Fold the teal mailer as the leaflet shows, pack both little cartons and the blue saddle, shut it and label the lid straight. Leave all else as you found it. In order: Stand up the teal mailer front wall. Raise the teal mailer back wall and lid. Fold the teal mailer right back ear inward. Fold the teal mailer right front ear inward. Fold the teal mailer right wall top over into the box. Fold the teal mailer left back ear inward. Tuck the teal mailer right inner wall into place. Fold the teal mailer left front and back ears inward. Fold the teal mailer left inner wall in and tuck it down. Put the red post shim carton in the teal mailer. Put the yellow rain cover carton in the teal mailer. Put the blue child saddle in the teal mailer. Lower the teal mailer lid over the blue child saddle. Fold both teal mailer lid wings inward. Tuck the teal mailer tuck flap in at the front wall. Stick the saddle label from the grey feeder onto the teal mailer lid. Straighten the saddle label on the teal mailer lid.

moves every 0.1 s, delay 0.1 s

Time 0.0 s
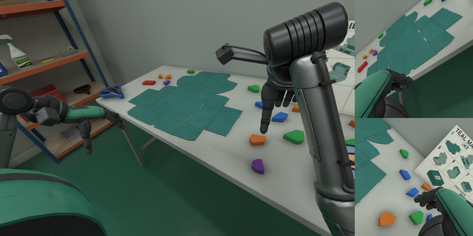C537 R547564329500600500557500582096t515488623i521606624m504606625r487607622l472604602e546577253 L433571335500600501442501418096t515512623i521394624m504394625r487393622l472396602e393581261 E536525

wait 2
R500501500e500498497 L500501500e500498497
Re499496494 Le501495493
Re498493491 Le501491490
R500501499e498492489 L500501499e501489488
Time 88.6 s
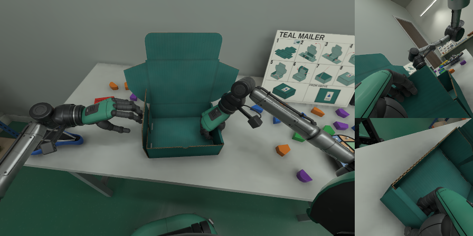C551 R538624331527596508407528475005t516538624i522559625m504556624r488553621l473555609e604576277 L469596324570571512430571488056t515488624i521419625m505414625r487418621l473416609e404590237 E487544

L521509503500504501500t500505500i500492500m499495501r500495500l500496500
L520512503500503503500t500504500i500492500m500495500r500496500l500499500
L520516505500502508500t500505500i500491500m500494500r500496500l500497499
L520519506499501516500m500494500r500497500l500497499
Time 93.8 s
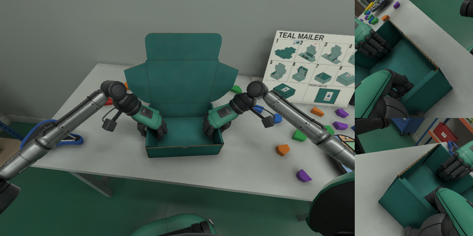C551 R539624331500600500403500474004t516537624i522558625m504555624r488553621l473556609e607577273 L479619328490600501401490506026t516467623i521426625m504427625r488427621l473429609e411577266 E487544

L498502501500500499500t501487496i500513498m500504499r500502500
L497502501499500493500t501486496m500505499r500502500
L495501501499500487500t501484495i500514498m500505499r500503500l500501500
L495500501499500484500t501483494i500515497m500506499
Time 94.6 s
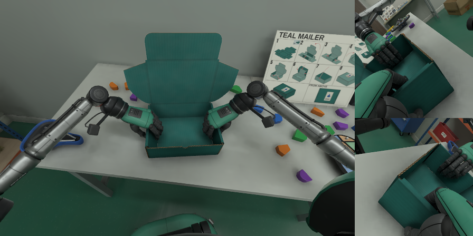C551 R539624331500600500403500474004t516538624i522558625m504555624r488553621l473556609e607577272 L478619328518598499402518506020t516463622i521427626m504429625r487431621l473431609e409582259 E487544

L499499501t501481493i500519495
Lt502480492i500519495m500508498r500504499
L501499500500500499500t502479491i499519494m500508497l500501500
L501499500t502478490i499520494m500508497l500502500
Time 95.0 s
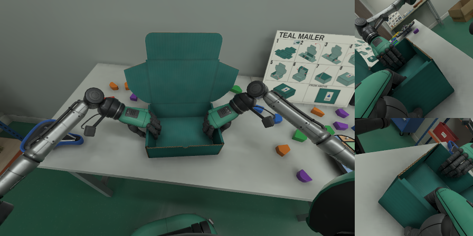C551 R539624331500600500403500474004t516538624i522558625m504555624r488553621l473556609e607577272 L477619328526597498404526506016t516462622i521430626m504431625r487433621l473432609e409583258 E487544

Lt502477490r501503500
Lt503476489i500519494m500507498
Lt503475488i499519494m500507498r500503500
Lt502483493i499513496m500504499r500502500
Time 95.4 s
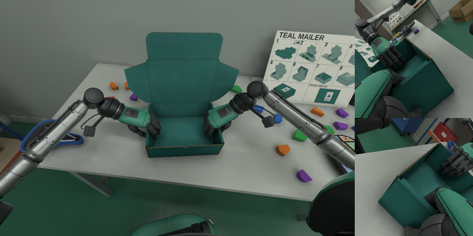C551 R539624331500600500403500474004t516537624i522558625m504555624r488553621l473556609e607577272 L477619328526596499404527506013t516461622i521433625m504434624r488435621l473434609e409583257 E487544

Rt499513496m500496499 Lt500496499i500502500m500500499r500499500
Lt500501500i500498500m500498500r500498500l500499500
Lt500501500
Rt499512496i499492497 L502500501500500502500l500499500
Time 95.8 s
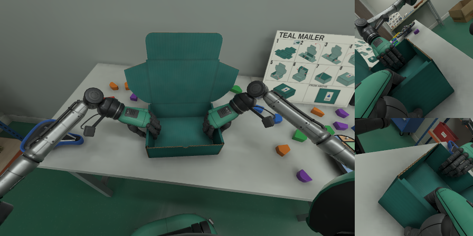C551 R539624331500600500403500474004t516537624i522558625m504555625r488553621l473556609e607577272 L477619328527596499404527506016t516463623i521431625m504433624r488434621l473433609e409583258 E487544

Rt498511496i499493497m500497498r499500500 L502501501500500508500m500501500
Rt499510497l500501500 L503501501501500514500i500501500m500502500
Rm500497499 L504501500501500517500t500498499i500503500m500503500
Rt499513496i499491497m500496499r500499500 L504502500501500518500t500497499
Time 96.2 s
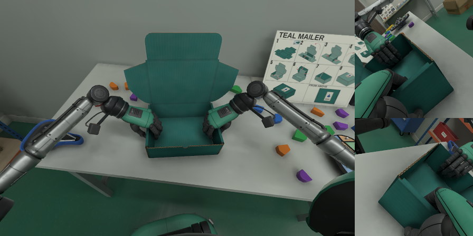C551 R539624331500600500403500474004t516537624i521558625m504555624r487553621l473556609e607577272 L478619328513599499401513506016t516464623i521432625m504434624r488434621l473433609e410581260 E487544

Rt499515494i499490496 L504502500501500517500
Ri499490497 L503502501501500515500
Rt499514495m501496498r501498499 L502502501501500509500t500496499
hold
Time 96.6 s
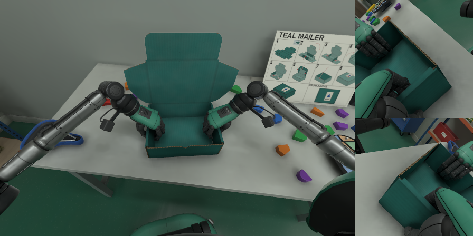C551 R539624331500600500403500474004t516538624i521558625m503555625r487553621l473557609e607577272 L478620328491600501401491506016t516465623i521433625m504435624r488434621l473433609e411578265 E487544

Lt500495499i500502500
Li500505499r500503500l500503500
Lt501482493i500513496m500504499r500504500
Lt503470485i499520493m501508497
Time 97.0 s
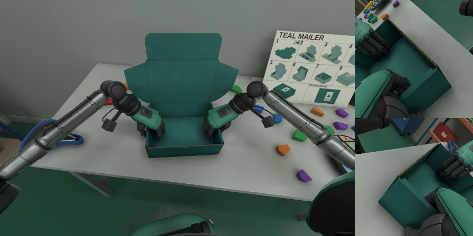C551 R539624331500600500403500474004t516537624i521558625m504555624r488553621l473557609e607577272 L478620328490599501401489506016t516464623i521433625m504435624r488435621l473434609e412578265 E487544

Lt504468483i499520493m501509497
Lr500501500l500501500
Rt499514495i500493497r499500500 Lt504472485i500517494m500507498r500502500l500502500
Lt503473486
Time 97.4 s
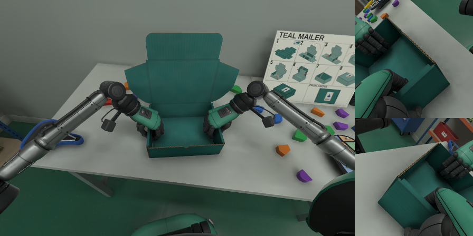C551 R539624331500600500403500474004t516537624i521557625m504555624r487552621l473557609e607577272 L478620328489599501401489506004t516458621i521439624m505440623r488438621l473436609e411578265 E487544

Li500517494m500507498r500502500l500502500
L502499500500501498500t503472485r500502500l500502500
Rt499517494i499491497r501498500 L501499500499501492500
Rt499518494 L499498500499500486500
L499497500499500483500
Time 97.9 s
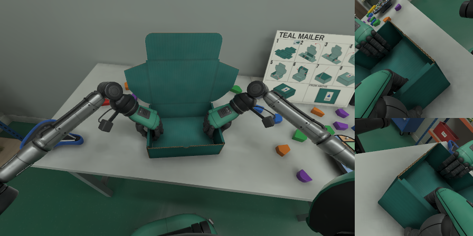C551 R539624331500600500403500474004t516537624i521557625m504555624r487552621l473557609e607577272 L478620328496600500400496506004t517458621i522439625m505441624r488441621l473439609e411578264 E487544

L499497500499500482500i498518493m500507497
Rt499516494i500492497 L499498500498500482500
L499498500499500484500
Rt499515495i500493498m500497499 L500498501499500490500t503475487i499520492m500509496r500505498
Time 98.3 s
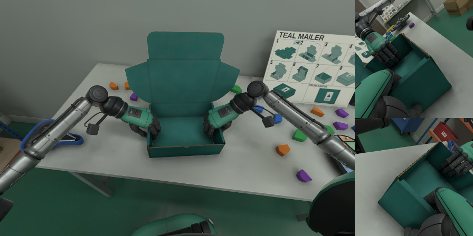C551 R539624332500600500403500474004t516536624i521557625m504555624r488552622l473557609e607577272 L477619328520598499402520506003t517457621i521438625m504440624r488441621l473439609e409582259 E487544

L501497501500500495500
Rt499514495 Lt503473485i499518492m500507496r500503499
Ri499493498
Rt499513496i499494498m500498499
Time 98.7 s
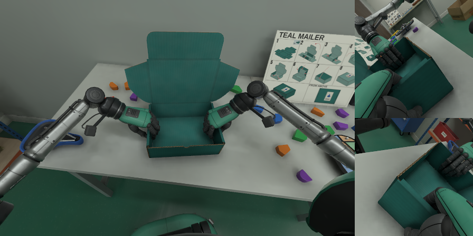C551 R539624331500600500403500474004t516536624i522557625m504555624r488552622l473557609e607577272 L477619328524597499403524506003t517458622i521440624m504441624r487442621l473439609e409583258 E487544

Rt499512496l500501500
Rt499511496r500499500 L501499500500500499500
Ri500495498 L501501500500500505500
L502503500501501511500
Rt500514495i500494497 L503505500501501515500
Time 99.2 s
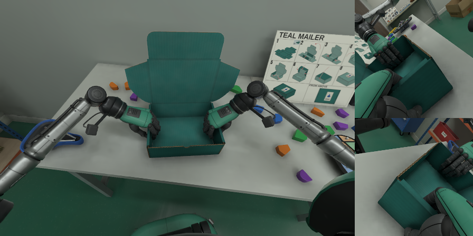C551 R539624332500600500403500474005t516536624i521557625m504555624r487552622l473558609e607577272 L477619328518598499402518506003t517458621i521439624m504441624r487442621l473439609e409582259 E487544

Rt500517494i499492497m500497499r500500499 L503506500501500516500
Rt501519493i499491497 L503507500501500517500e502490512
Rt501521492i499490496m500496498r500498499 L503509499501500518500
L503511499501500518500
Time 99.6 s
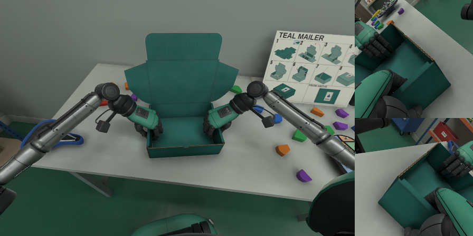C551 R539624332500600500403500474004t516537624i521557625m503555624r487552621l473558609e607577273 L478620328495600501400495507003t517458621i521440624m504441623r487443621l473439609e410579264 E487544

L502513499501500516500t501471485i499516494m501506498
Rt501520493i499490497 L500513500500500510500t503470484i499516494m501505499r500502499
hold
hold
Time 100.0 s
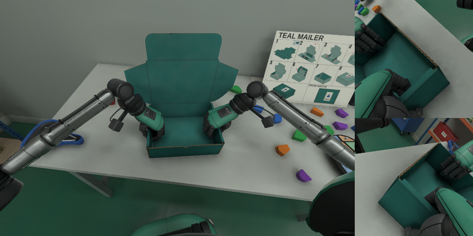C551 R539624332500600500403500474004t516537624i521557625m503555624r487552622l473558609e606577273 L478620329479598502402479506004t517460622i522441623m504443622r488444620l473439609e413576269 E487544

Rt501517494i500491497m501497499r501499499
Rt500515494i500493497
Rt500513496i500494498m501498500r500499500
R499501500500502500500t500509497i500496498r500499500 L498510499499499500500
R499496500500507500500t500502500i500499500m500499500r500499500 L497507500499497494500
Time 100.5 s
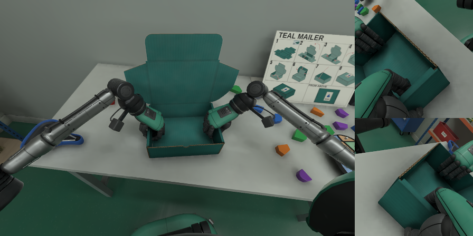C551 R539624332500600500403500475005t516536624i521557625m504555625r487552622l473558609e607577273 L478620329479598502402479506004t518460622i522441623m505443623r487445620l473439609e413576269 E487544

R499492500499510500500t500499500i500501500m499501499r500501500l500501500 L496503500499496489500t502471485i499514495m500504499
R499492501500508500500l500502500 L497499500499495486500t502473486i499513495m500503498
Rt500502499l500501500 L497497500499495487500t501482492i499509497m500503499r500501500
Rt500502499i500501500m500501500r500500499l500501500 L498497500500497492500t500496499i499503499m500502499
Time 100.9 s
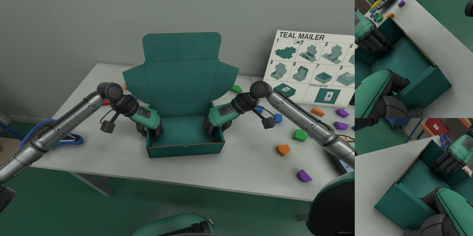C551 R539622331500600500401500485009t515533625i522558625m503556624r487554622l473559609e609576270 L478620328496600500400496501004t517459622i522440624m504441624r487443620l473439609e410578264 E487544

Rt500497499i500505500m500505500r500505500l500505500 L499499500t501501500i500500499m500501499r500501499l500499500
Rt500494499i500507500m500508500r500511500l500508500 Lt501502500i500499499m500500499r500500499l500498500
Rt500494500m501507501r501510499l499507500 Lt501502500i500498500m500499500r500499499l500497500
Rt500497500r500507500 Lt500502500i500498500m500498500r500498500l500497500
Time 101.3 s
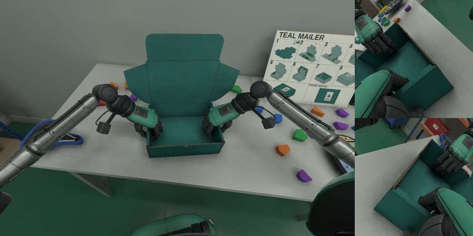C551 R539622331500600500401500485016t515531624i522562625m503561624r487560622l473564609e609576270 L478619328500600500400500499008t518462623i522439623m504441623r487442620l473438609e409579262 E487544

Lt500502500i500498500m500498500r500498500
Rm500501500r500501500 Li500499500
Lt499505501i500499501m500498501r500496501l500497500
Lt498506501m500498501r500495501
Lt498505501i499499501m500497501l499498500
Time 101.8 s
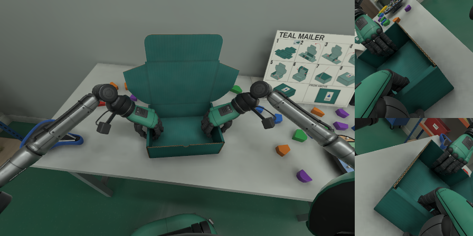C551 R539622331500600500401500485022t515528624i522565625m504565625r487566621l472568609e609576270 L478619328500600500400500499014t517466623i522437624m504438624r487439620l473434609e409579262 E487544

Rt500501500 Lt498503501m500498501r500497501
Li500499501
L500501499
hold
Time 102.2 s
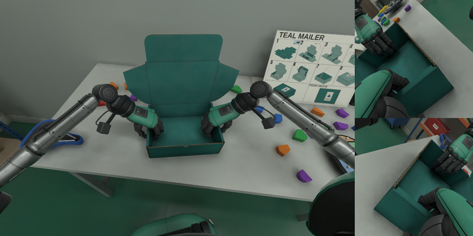C551 R539622331500600500401500485022t515528624i522565625m504565625r488566621l472568609e609576270 L478619328500600500400500499021t515471624i521435625m504435625r487434622l472433609e409579262 E487544

L501500499
hold
hold
R500480499t499498500i499502500m500502500r500502500l500502500 L500478500t500501500i500499500m500499500l500499500
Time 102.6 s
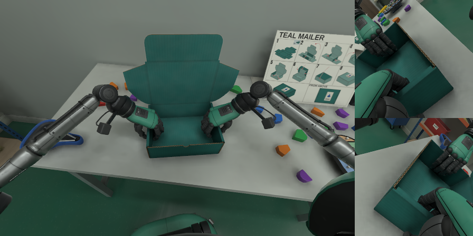C551 R539622331500600500401500485022t516529624i522565625m504565625r488566621l472568609e609576270 L478619328500600500400500499022t515471624i521435626m504435625r487434622l472433609e409579261 E487544

R501461499t499496500i499504500m500504500r500503500l500504500 L499456500t500503500i500498500m500497500r501498500l500497500
R501451499t500495500i500504500m500505500r500504500l500505500 L497444500500497500500t500506500i500495500m500494500r501495500l500494500
R503453498499501502500 L493449499500492500500t500502500i500498500m500498500r500498500l500498500
R515459497496505506500t500497500i500503500m500502500r500503500l500502500 L485463499500482500500t500503500i500496500m500497500r500496500l500497500
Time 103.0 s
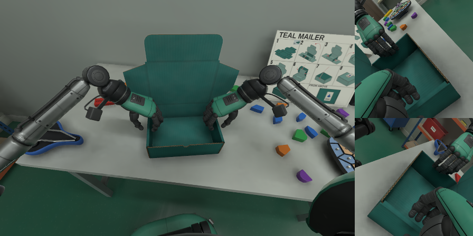C551 R539607331500600500401500485030t515524624i521569625m504570625r487570621l472572609e611572272 L477602328500600500400500496029t515475624i521432626m504431625r488431622l472428609e407575264 E487544

R529468495492510511500 L478479498500473500500t500502500
R539479492490514515500 L474491497499468500500
R546487491488516517500 L474496497500468500500
R550492490487517518500 L474498497500468500500
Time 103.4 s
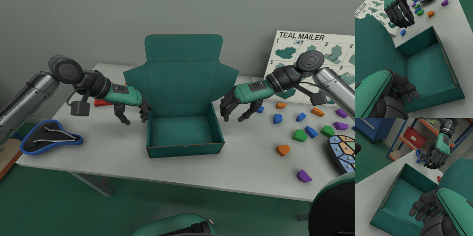C551 R551594329482598491402482502034t515522624i521572625m504571625r487572621l472573609e617566265 L468594327500600500409500458034t515477624i521429626m504429625r488428622l472426609e399572257 E487544

R548494491488517517500 L473499498500468500500
R531497493492511511500 L471499499500468500500
R512500497 L470499501500468500500
L467499504500468500500
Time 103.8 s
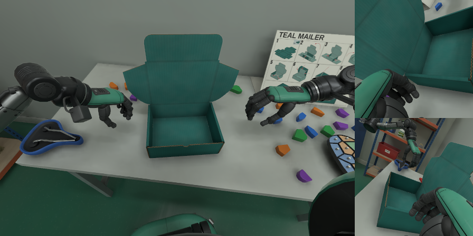C551 R565591326461590484409465524034t515522624i521572625m504571625r487572621l472573609e616573251 L456593326500600501437501422034t515477624i521429626m504429625r488428622l472426609e391572246 E487544

L463500507499468501500
L456501515499470501500e492492491
L450501524500474500500t500502500i500498500m500498500r500499500l500498500
L452502537500479500500
